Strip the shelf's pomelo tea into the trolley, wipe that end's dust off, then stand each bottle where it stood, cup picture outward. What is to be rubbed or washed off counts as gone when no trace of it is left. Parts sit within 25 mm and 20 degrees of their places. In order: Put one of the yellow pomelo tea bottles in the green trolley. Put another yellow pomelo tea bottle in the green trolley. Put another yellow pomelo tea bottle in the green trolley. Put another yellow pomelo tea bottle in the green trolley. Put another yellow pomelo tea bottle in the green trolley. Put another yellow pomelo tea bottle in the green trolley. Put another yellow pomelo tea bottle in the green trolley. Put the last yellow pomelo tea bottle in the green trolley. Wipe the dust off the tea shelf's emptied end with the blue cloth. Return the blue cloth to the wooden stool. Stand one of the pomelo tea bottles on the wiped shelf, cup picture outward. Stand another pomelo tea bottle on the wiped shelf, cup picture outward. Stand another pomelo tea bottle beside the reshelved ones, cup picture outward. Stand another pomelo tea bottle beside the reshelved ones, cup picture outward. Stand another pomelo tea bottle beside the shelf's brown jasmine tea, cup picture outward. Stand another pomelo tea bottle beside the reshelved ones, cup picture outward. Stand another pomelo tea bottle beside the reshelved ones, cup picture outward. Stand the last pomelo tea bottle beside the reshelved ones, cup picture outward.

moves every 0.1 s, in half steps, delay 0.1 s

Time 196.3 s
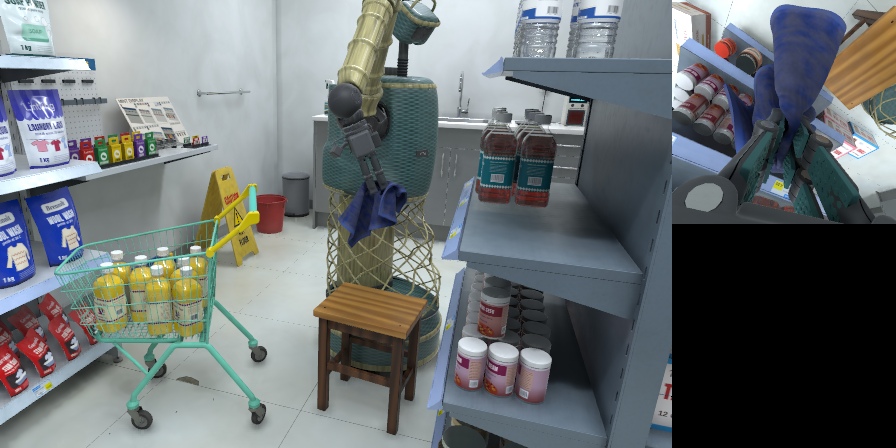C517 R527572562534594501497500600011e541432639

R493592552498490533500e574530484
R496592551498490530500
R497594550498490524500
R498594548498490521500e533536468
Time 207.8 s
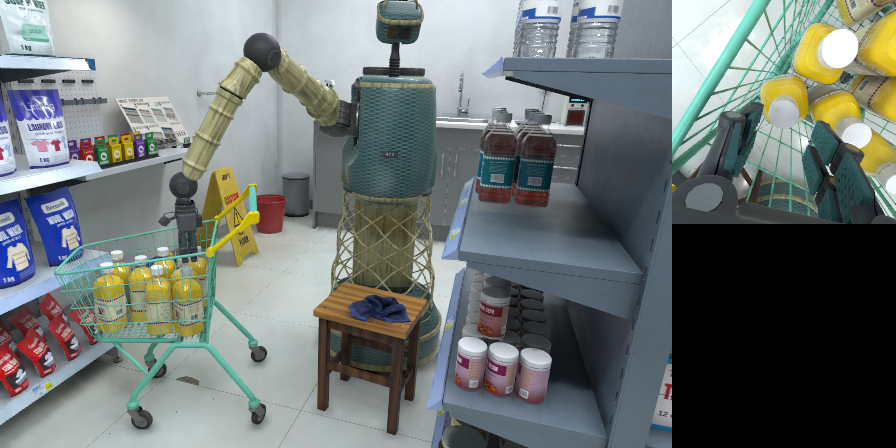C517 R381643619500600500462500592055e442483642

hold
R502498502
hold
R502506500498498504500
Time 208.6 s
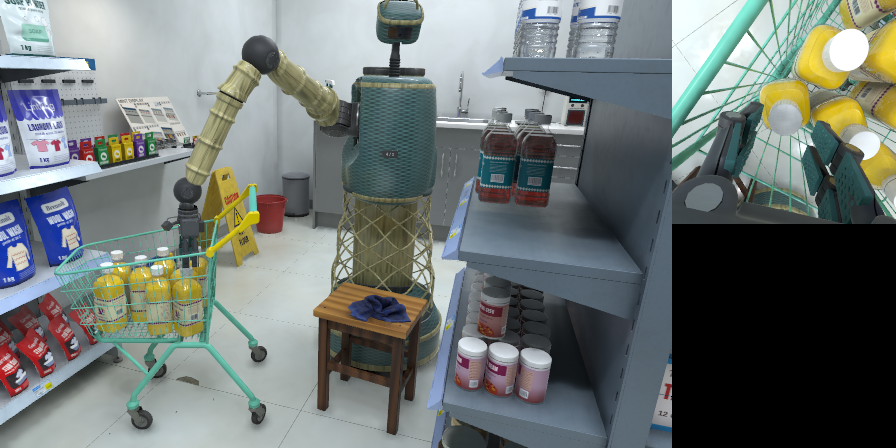C517 R381649619494600497457500590055e439486642

R502554500
R502542500
R502526500e480520503
R500512502e486508506
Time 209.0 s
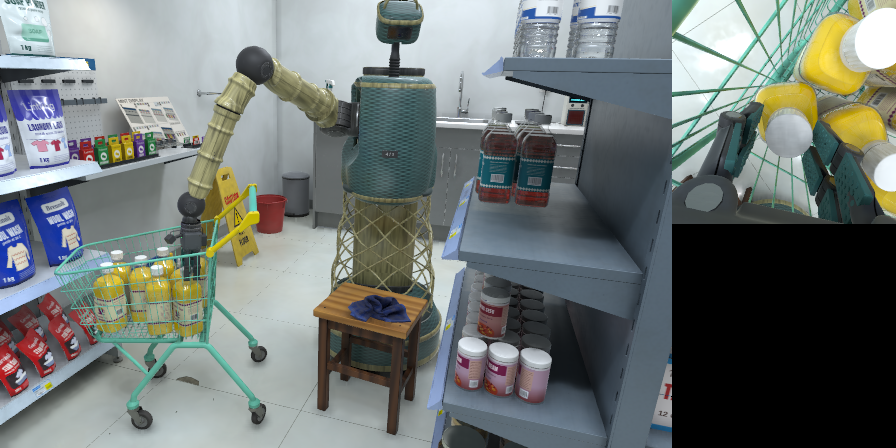C517 R381659619493600496457500590055e436492640

hold
hold
hold
hold
R502500500500500500460
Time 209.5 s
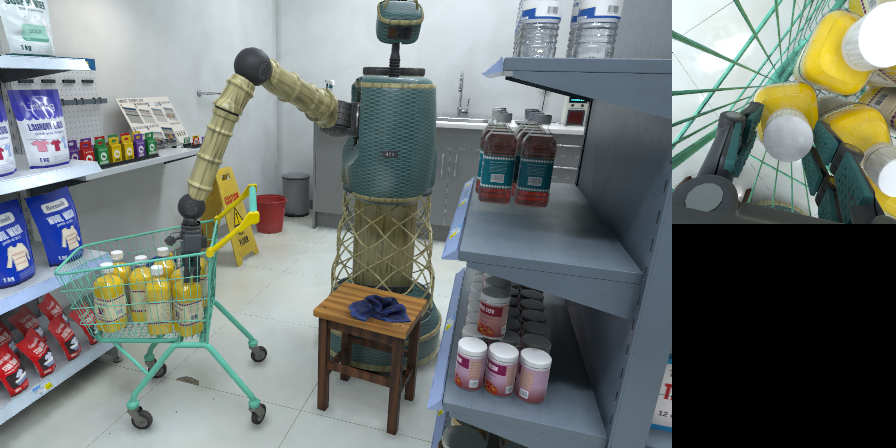C517 R381660619493600496457500590055e434494641

R502500500500500500460
R500498500500498500460
R500498500500498500460
R502502498500500500490
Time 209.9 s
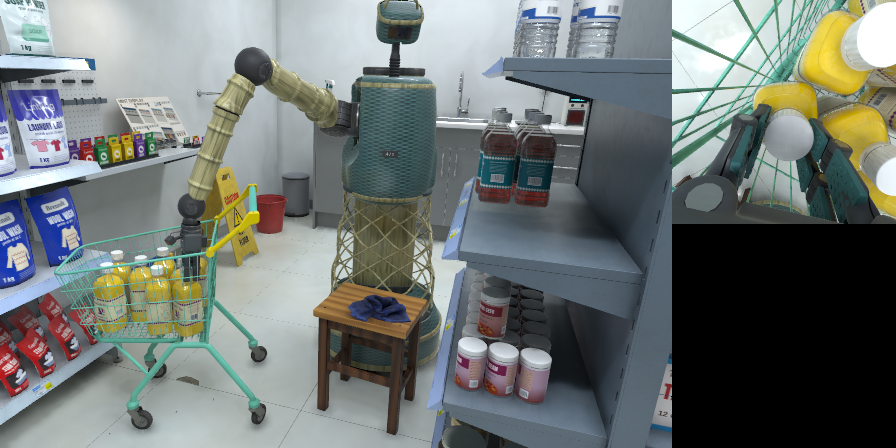C517 R381659619492600497456500590040e435494641

R502502500498500500490
R500502500498500500490
hold
hold
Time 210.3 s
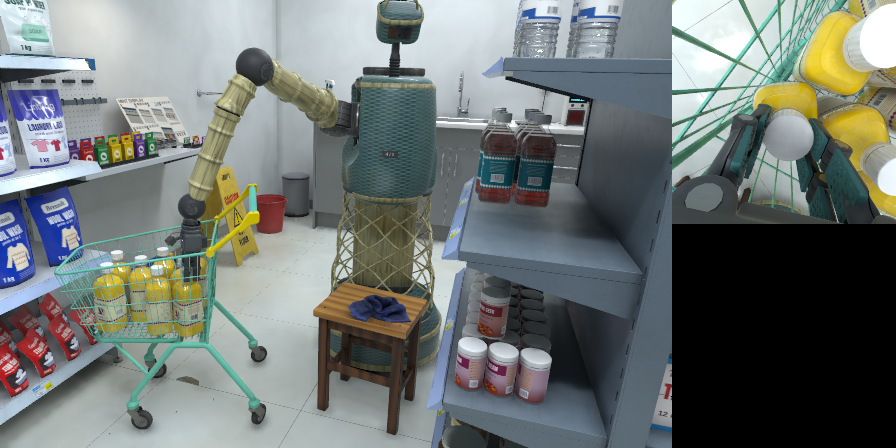C517 R382659619492600497456499590040e436494640

hold
R500500502
R500494502
R500486500
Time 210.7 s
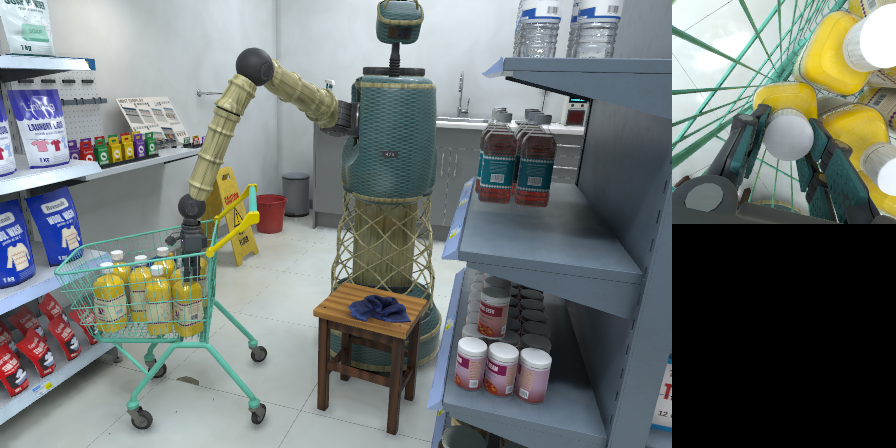C517 R382659619492600497456499590040e436493640

R500468500
R500446500
R502424500
R502406500e529434517
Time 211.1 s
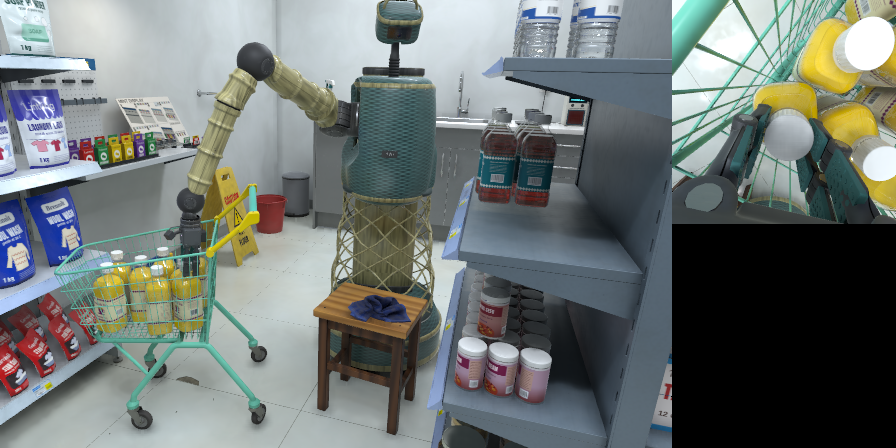C517 R381651619493600497456500590039e439487642

R502394500
R500386500
R500380498
R502380500
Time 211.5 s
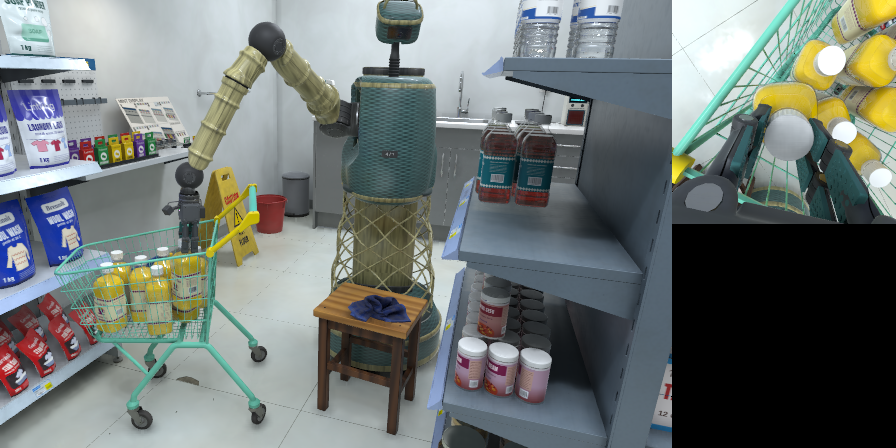C517 R381631619493600497456500590039e446475645

R502380500e568440512
R500380500
R500380498
R502380500
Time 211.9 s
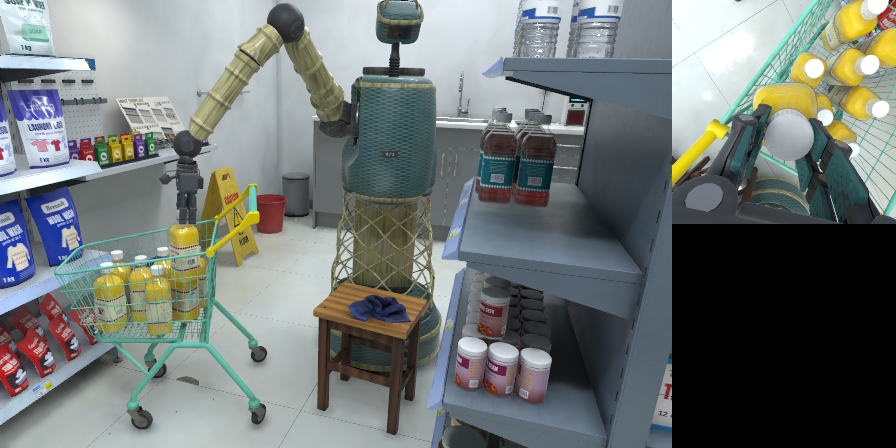C517 R381607619493600497456500590039e460461648

R504380498e551446530
R506380494500502500500e549450530
R519386483500504498500e555462522
R535396467500504494500
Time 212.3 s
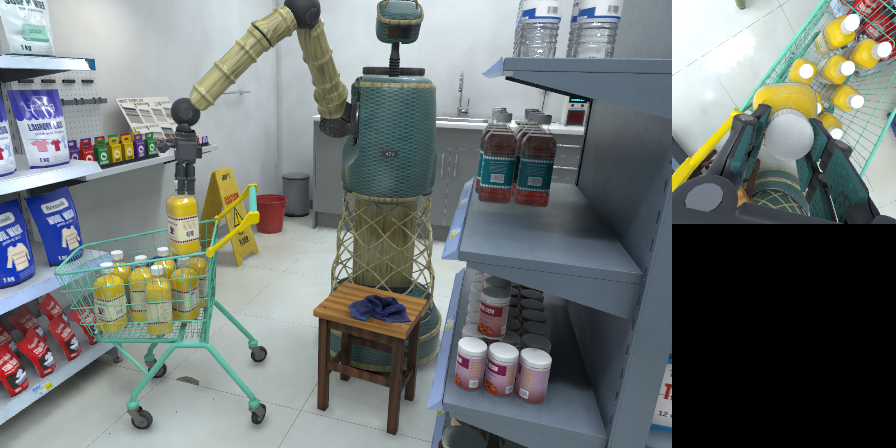C517 R382583618493600497457499591039e472450653

R554412450502506490500
R566428438504510486500
R572440430507512484500e547506486
R574444428507512484500e536506489
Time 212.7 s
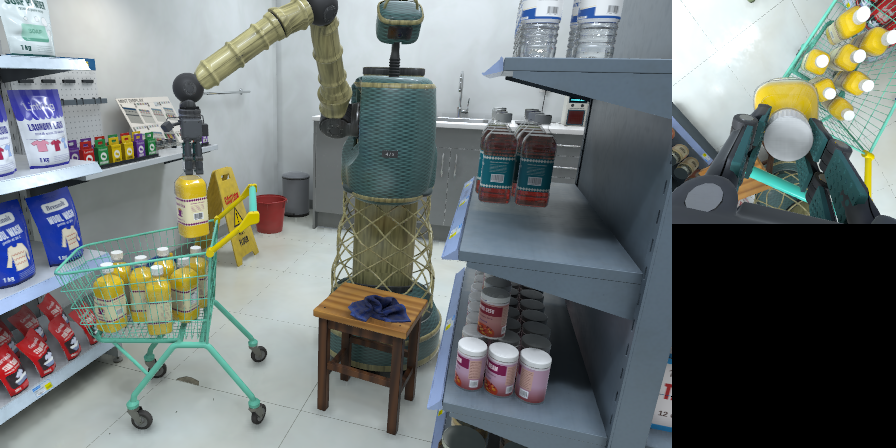C517 R396565605503600502464500593039e488447652

R576446428505512482500e530506491
R578446429503512482500e522506491
R576448428505514480500e516506491
R576448428505514480500e508508490
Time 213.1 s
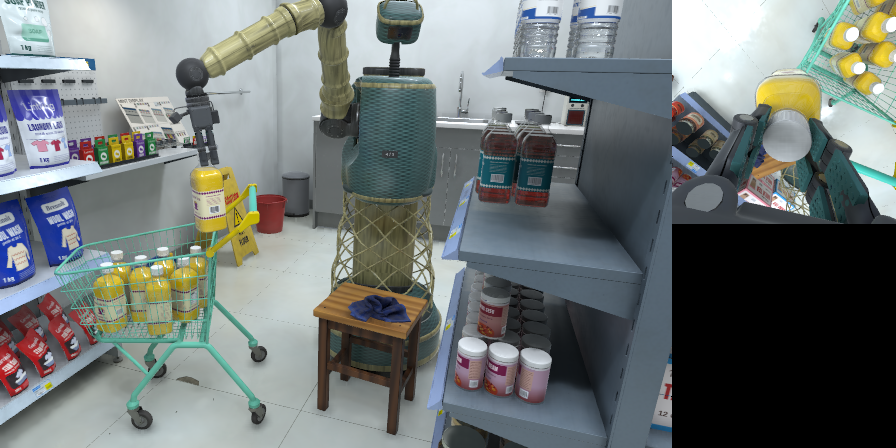C517 R412555590516599505474499596039e494449650

R578450429503514478500e504508492
R578450429503516476500e498508492
R578450429503518474500e492508492
R578454429503518474500e488510492
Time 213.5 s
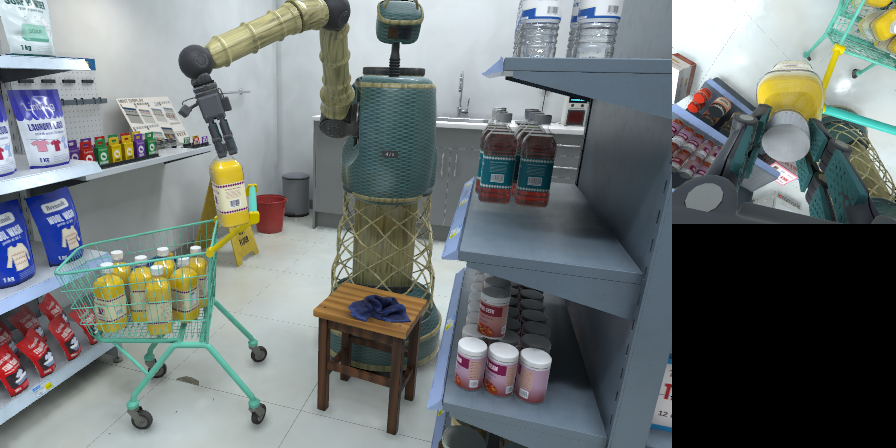C517 R427547576531595505484500599039e495451648

R580456429503518472500e484510493
R582456429501520470500e480510493
R580458429499522468500e468502501
R578460431499522466500e464500503
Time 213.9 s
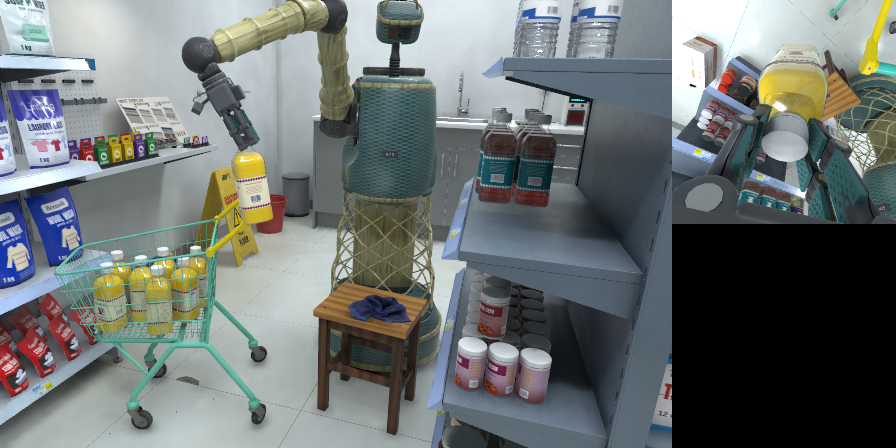C517 R447539558552585500500500600039e491453646

R576462434497522466500e470504499
R574468436497522468500e482506497
R578468437495522468500e488504498
R580468437495522468500e492504498
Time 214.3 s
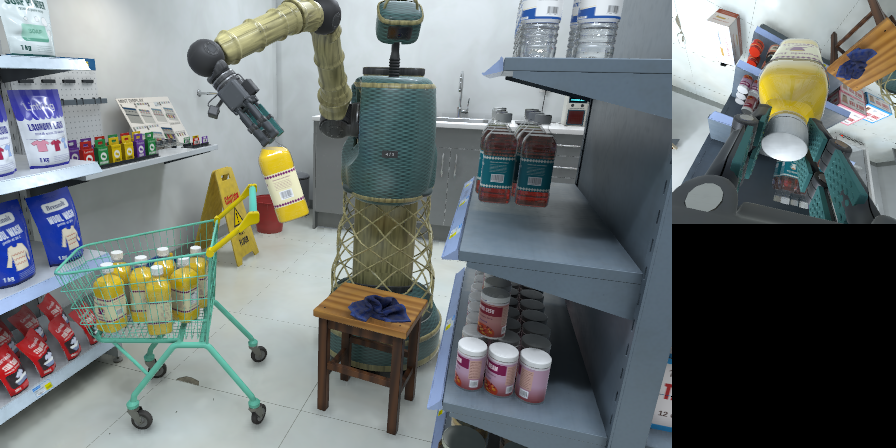C517 R463533544569571488516501599039e488454646

R584470437493524468500e496502498
R586470435493524468500
R590468435491522468500
R590470435489522468500
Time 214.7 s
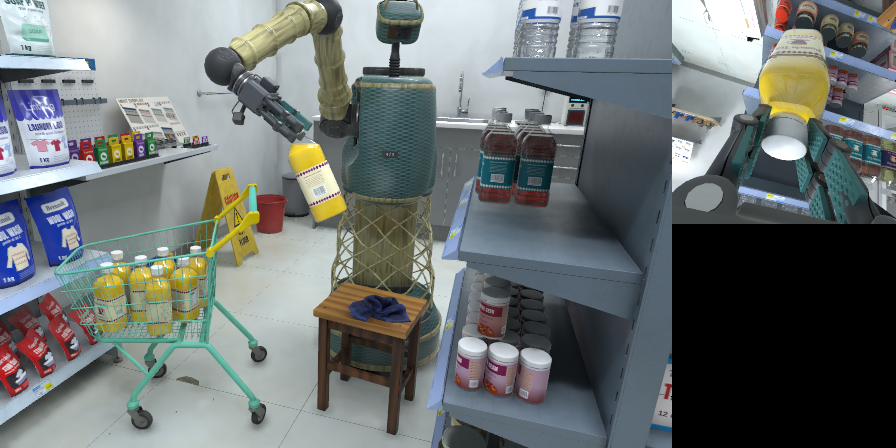C517 R479529531578556474532501595039e489454645

R590472435489522468500
R590472437489522470500
R592472437487522472500
R592474439485522473500
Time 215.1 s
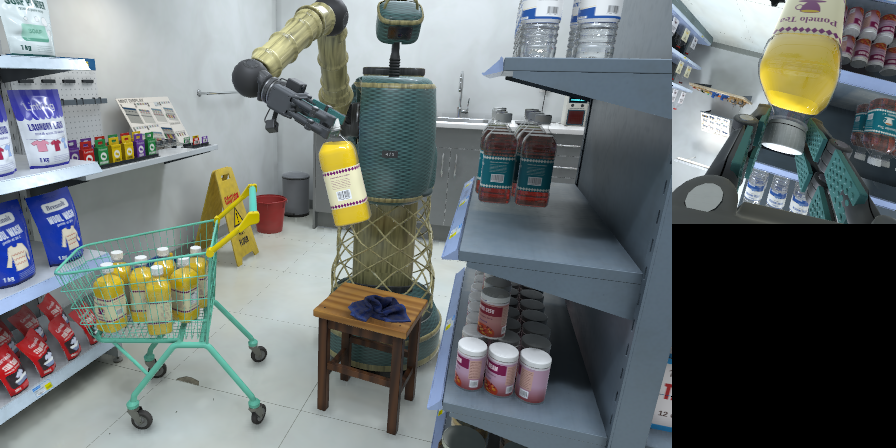C517 R498525517582538456547500588039e493455644

R592474439485522475500
R592476439485522475500e518510491
R594476441485520477500e520512489
R590478443485520479500
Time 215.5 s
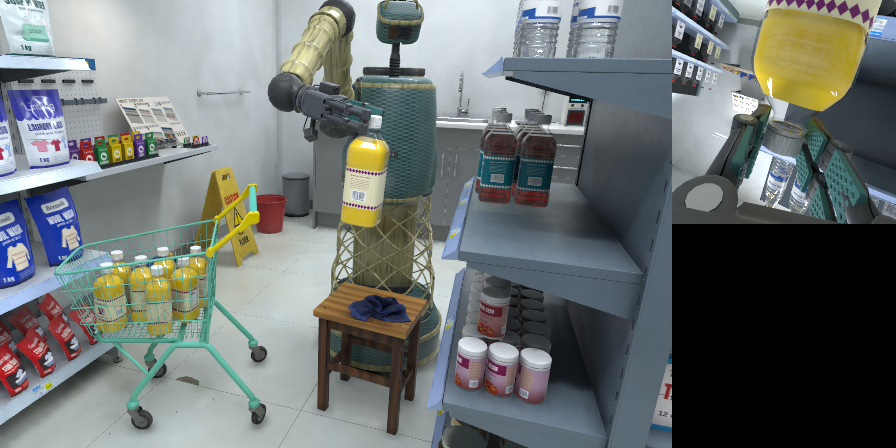C517 R521521501578516439561501579039e500458642

R584484451487516482500
R577488463489510484500
R563488474490506488500
R549490484492502490500
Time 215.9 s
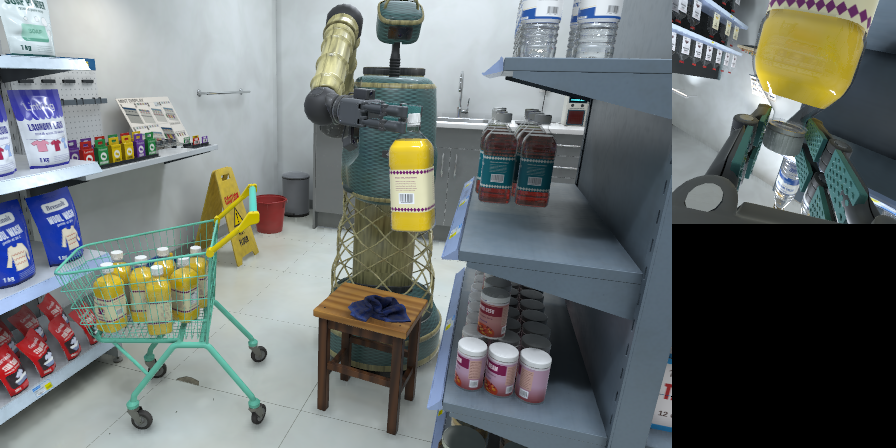C517 R537520492573503432568501573039e506462638

R534490491494500492500
R520492495
hold
R504492502
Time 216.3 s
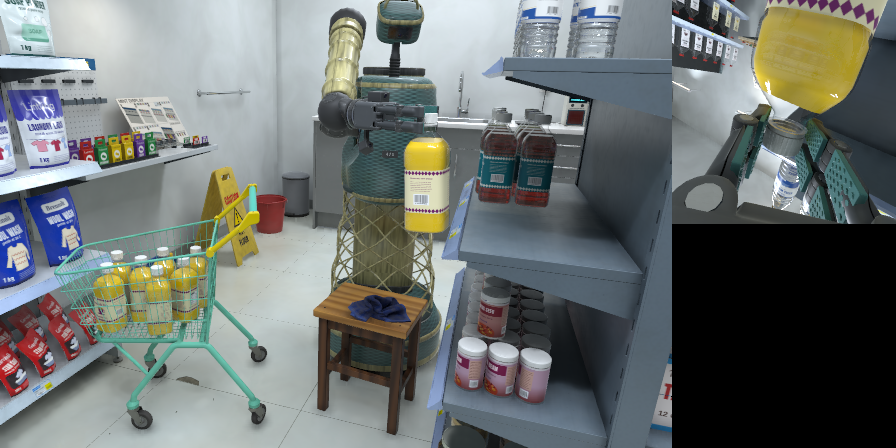C517 R542519490573500432568500573039e507464637

R502492502496500498500
hold
R500494502498500496500
hold
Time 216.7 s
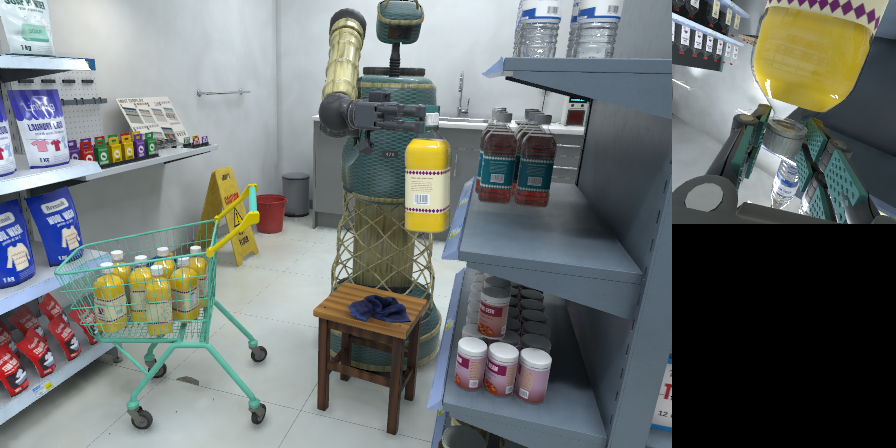C517 R542519490573499432568500573039e507464637

hold
R504496500498498500500
R510496500500496500500
R516498497502492502500
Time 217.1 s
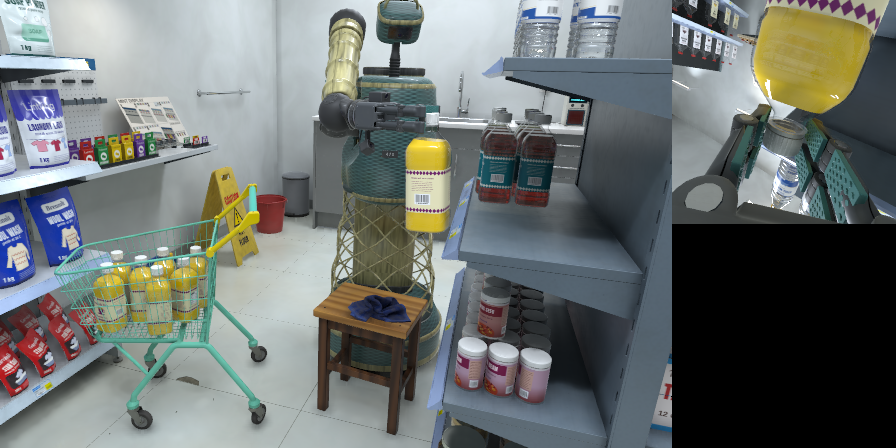C517 R543520490574500433567500574039e507465636

R524496495502488504500
R540498489502484506500
R559500484502484506500
R577500475
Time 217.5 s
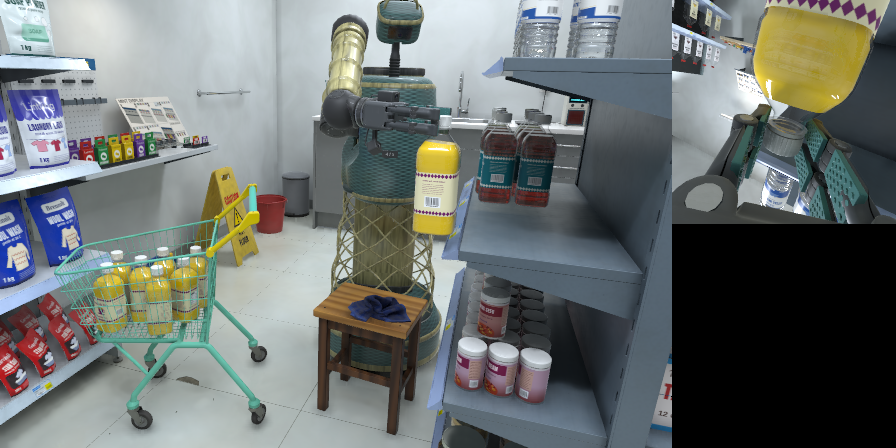C517 R550520488580505441559500581039e509469634

R589496471
R595494471
R595496471
R591496471500500498500e525548479
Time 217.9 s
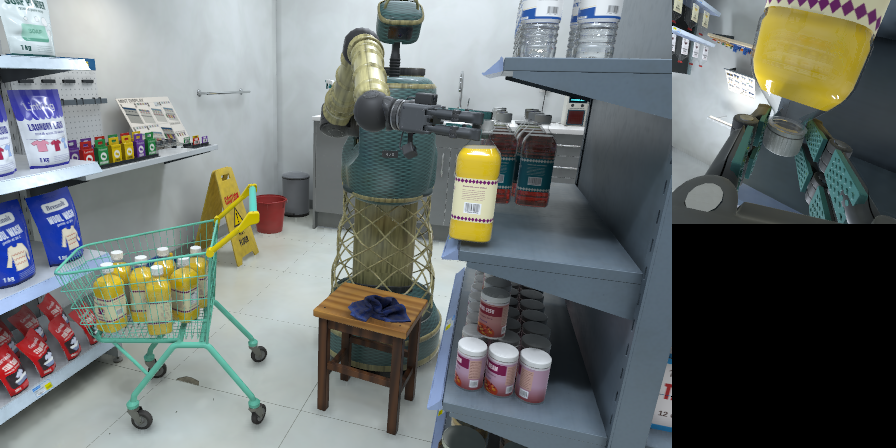C517 R572521480582506443557501582039e520481628

R587496473e517550479
R575494476e523548483
R565494482e527546485
R548498486
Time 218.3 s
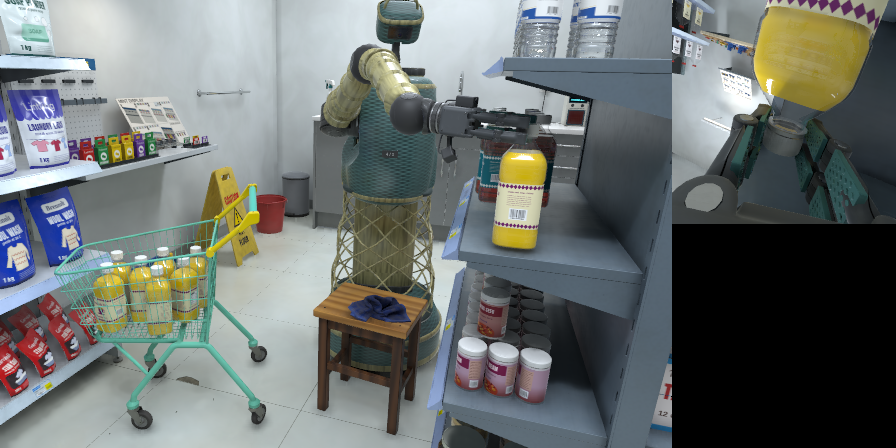C517 R587522475582506443557500582039e524490625

R532504489
R518504495
R508506500
R502506502
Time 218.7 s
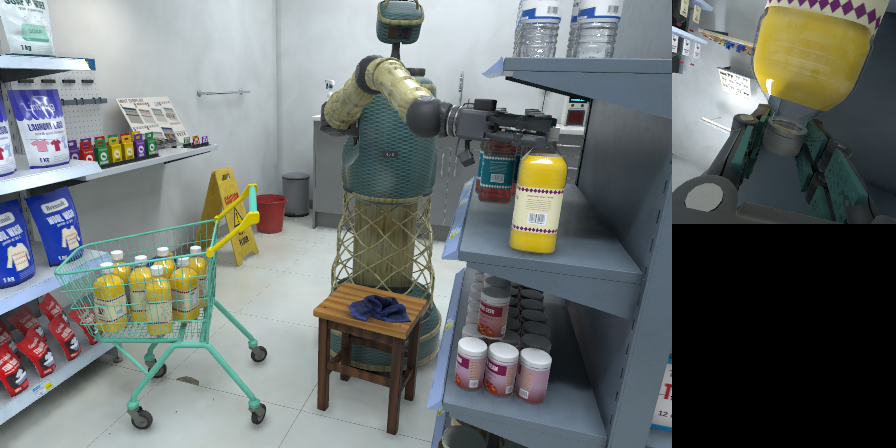C517 R594523473582505443557501582039e527497623

hold
R500506500
hold
R500510502504500502516
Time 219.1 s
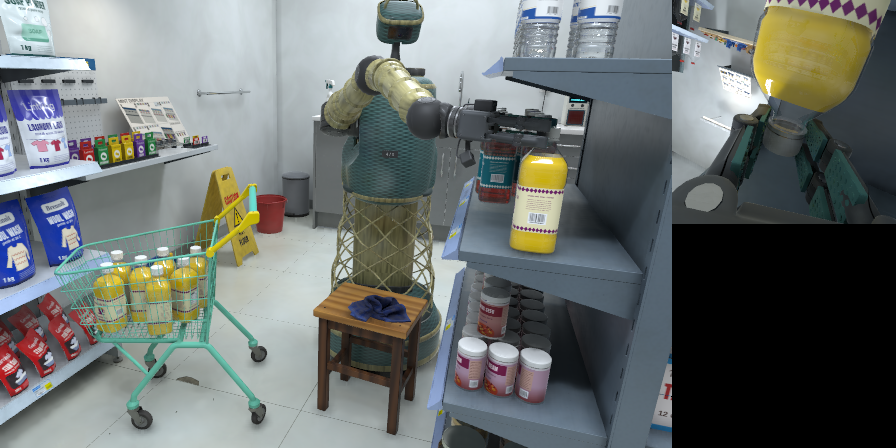C517 R594523473582505443557501582039e527498622

hold
hold
hold
R500498500
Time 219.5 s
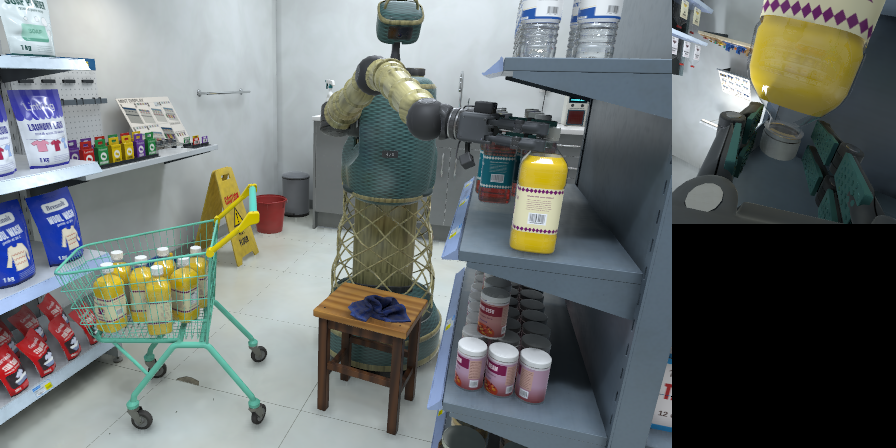C517 R594524473582506443557500582055e528498623

hold
R500500502
R490500508
R477496515e476466507
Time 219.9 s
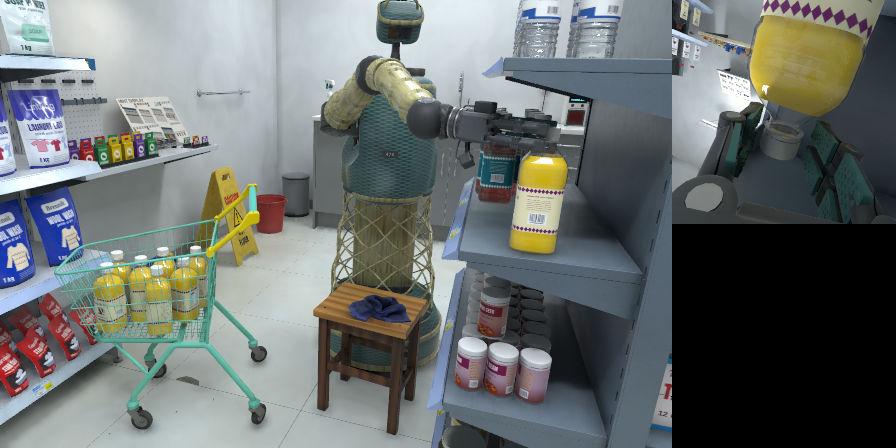C517 R594524473582506443557500582055e528498623

R457490527e456442515
R439488538e449426522
R419488543
R405492543
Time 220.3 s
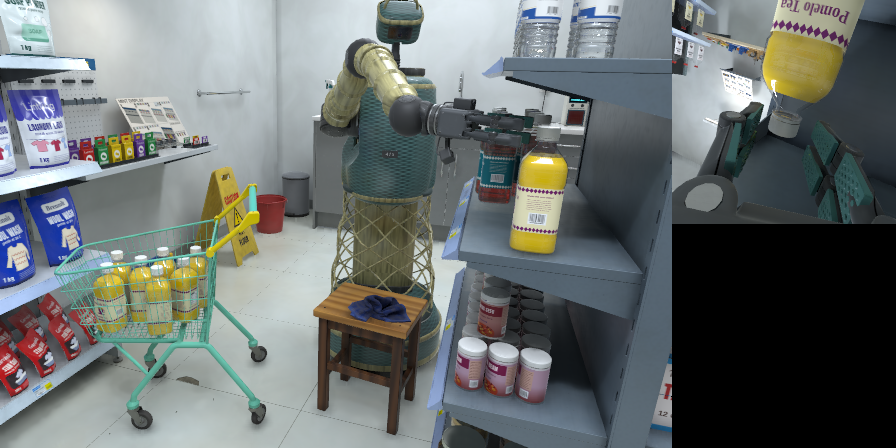C517 R583522479581506442558500582055e520486626

R397496541
R395498539502500502500
R401500543506504508500
R408504549511508516500
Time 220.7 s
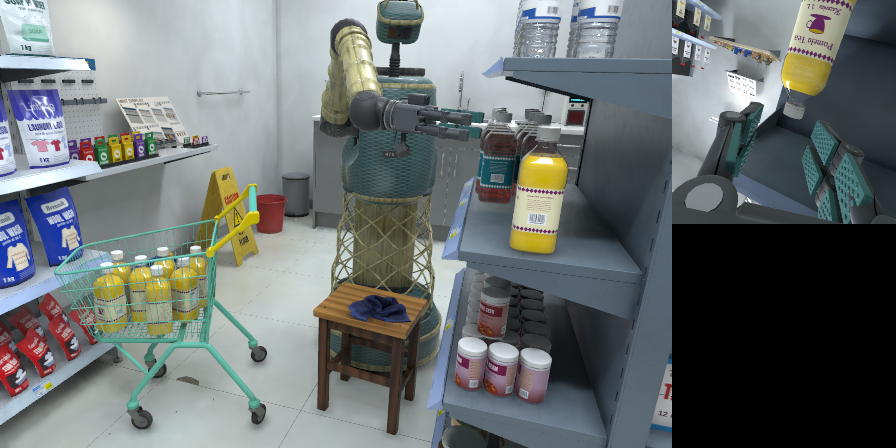C517 R561522488581507441559500581055e508472632

R424508554517510523500
R434512554523514527500
R440516552525516529500
R442514552525516529500
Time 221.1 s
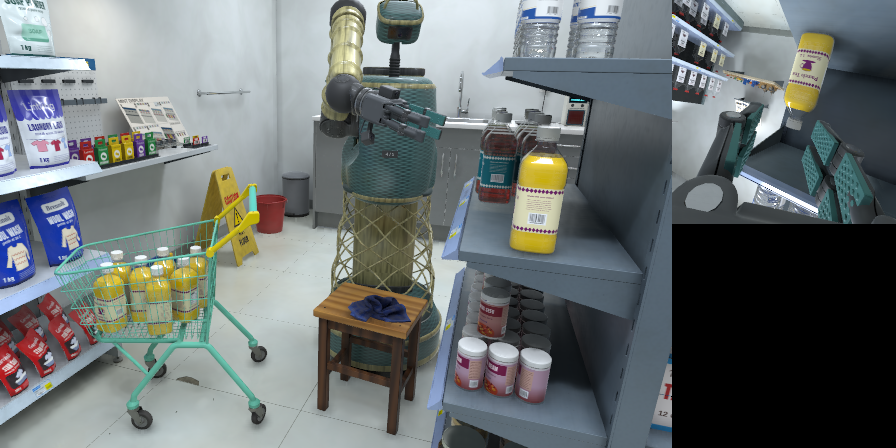C517 R545524500572528437566500575055e507456643

R438516552525516527500
R436516552527516527500e545462545
R436518552527516525500e527464543
R434518554527518523500e509464540
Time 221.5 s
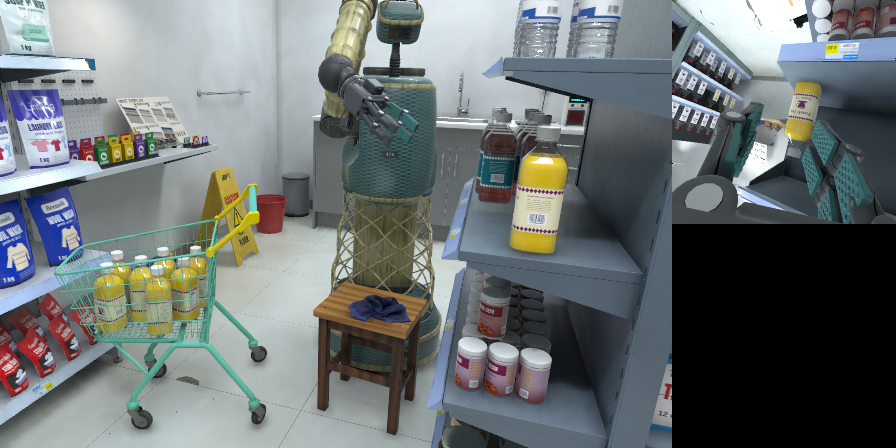C517 R530528513555555437575500566055e517444656

R430520554529518523500e517472535
R428520554529518523500e525480529
R428522552529518521500e527486523
R422522554529520521500e519490517
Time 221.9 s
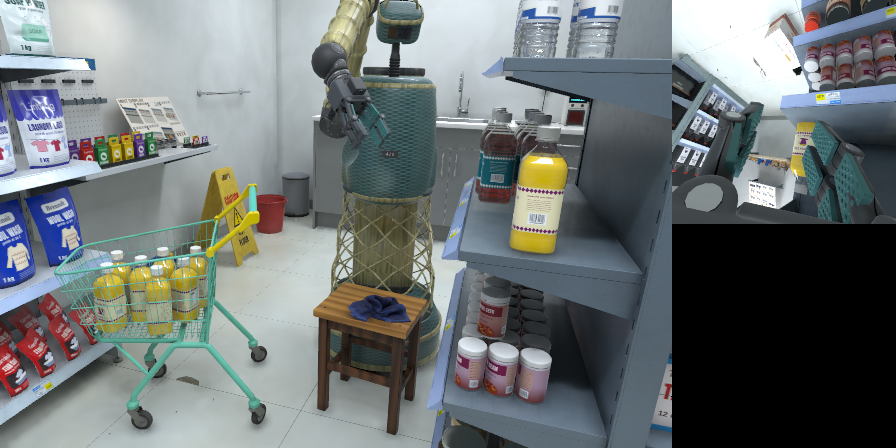C517 R517532523539572443583500556055e518439662

R418526555531520519500e514492512
R414528555531522517500e512498506
R412530555531522517500e502500502
R410532555530522515500e502506494
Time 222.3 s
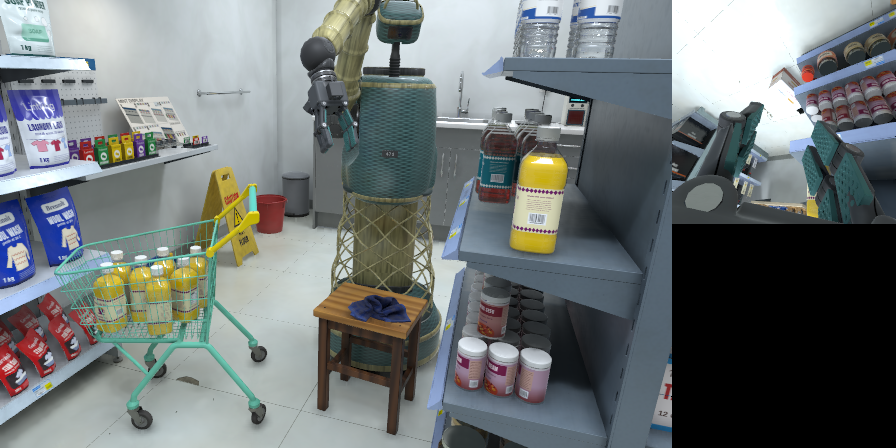C517 R499538535522587456590499543055e520437665

R406534555530522513500e504510488
R404536555528522511500e507516480
R404536553526522509500e505520476
R404538551524522507500e499522472
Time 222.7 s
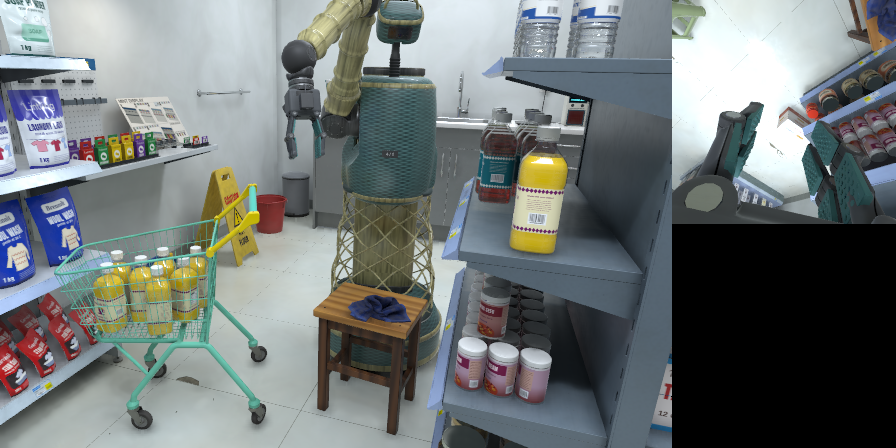C517 R476546549508596474596499526055e520439662

R402540547520522507500e489524470
R400540545518522505500e481524469
R402542545516522503500e473522469
R404542545514522502500e467520473
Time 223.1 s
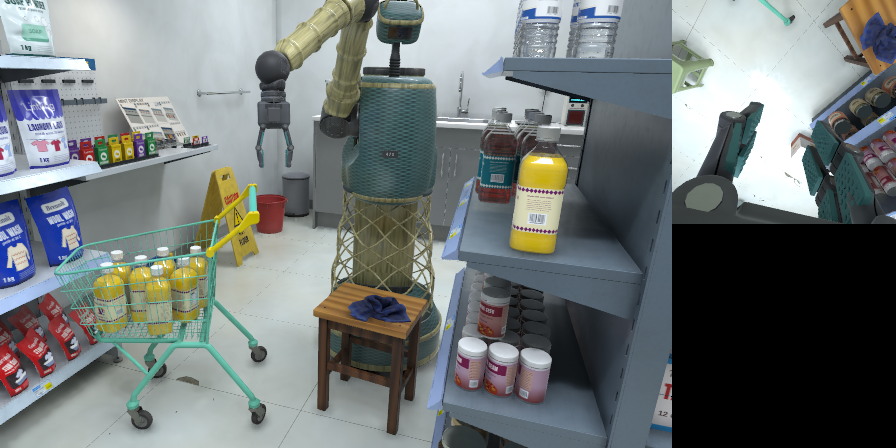C517 R458554558503599485599499512055e517443657

R408544549512520502500e465520475
R412546551510518502500e463518479
R416548555508518502500e461516481
R416548557508516502500e457516483
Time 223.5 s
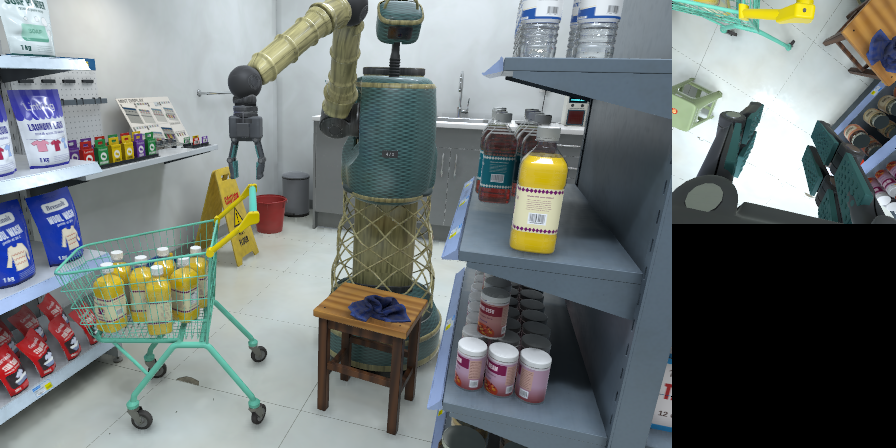C517 R436565570500600493600499496055e506447651

R420550559508516500500e471524475
R424552560506516500500e479532469
R426552560504514500500
R428552566504514500500
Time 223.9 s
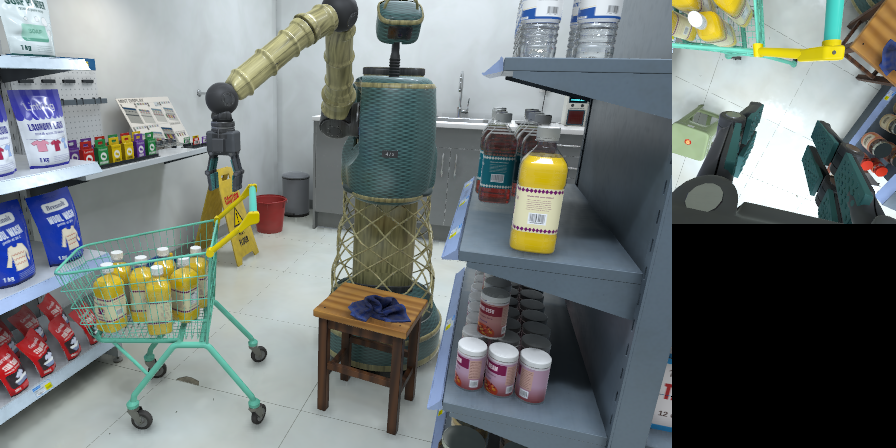C517 R421575581500600498599500486055e501452647

R426554568504514500500e446516488
R430554566504512500500e442514492
R434554568502512502500e440514494
R436554570502512502500e438516496
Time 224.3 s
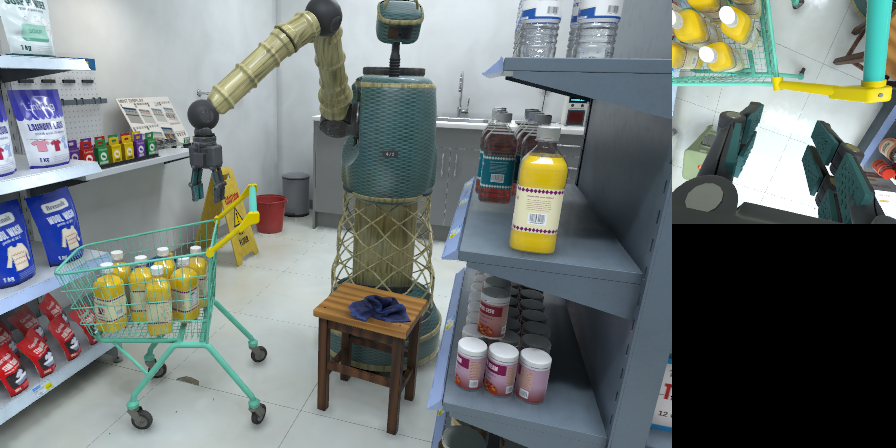C517 R405587596501600500597499476055e488455644

R436554570502512500500e434518500
R434554570500510500500e432520502
R438556572500510500500e430520504
R440556572500510502500e428520508
